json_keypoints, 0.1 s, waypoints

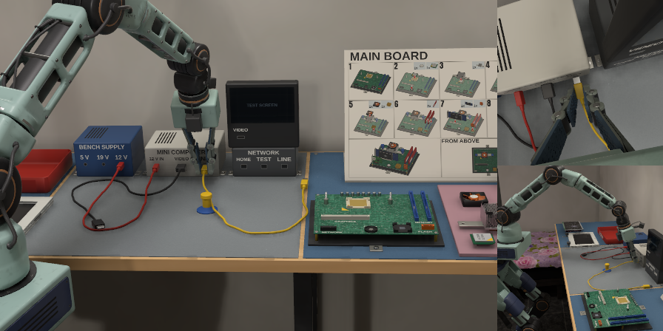R 715 -74 46, 32 6 -94, 24 -97 2, 14. Camera -881 -756 682, 88 32 -35, 33 -94 -4
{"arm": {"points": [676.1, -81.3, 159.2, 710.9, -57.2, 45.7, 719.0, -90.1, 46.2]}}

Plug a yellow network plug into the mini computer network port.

{"arm": {"points": [686.4, -78.8, 158.9, 723.1, -61.4, 45.5, 727.8, -80.8, 45.8]}}
